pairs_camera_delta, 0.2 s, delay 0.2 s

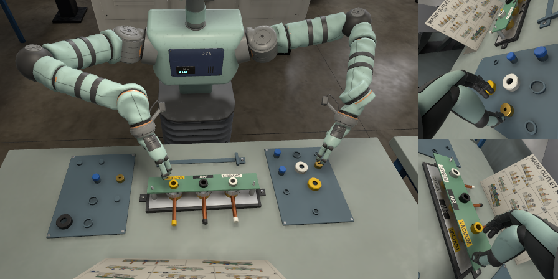R -135 79 806, -3 66 75, 54 64 -55, 37, tips 13 15 105, 20 65 105, 5 65 105. L 360 48 906, -3 66 75, 51 -64 58, 38, tips 13 -14 105, 20 -65 106, 6 -64 105. Base. Camera 771, 2 -66 -75

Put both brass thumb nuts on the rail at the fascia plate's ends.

R: position x=-85 y=-11 z=+10 rotation rx=+1.2 ry=-10.8 rz=-12.5 thumb thumb_x=+0 thumb_y=+0 thumb_z=+0 index index_x=+0 index_y=-1 index_z=+0 middle middle_x=+0 middle_y=+0 middle_z=+0 | L: position x=+0 y=+0 z=+0 rotation rx=+0.0 ry=+0.1 rz=-0.1 thumb thumb_x=+0 thumb_y=+0 thumb_z=+0 middle middle_x=+0 middle_y=+0 middle_z=+0 | base forward=+0 left=+0 turn_left=+0.0
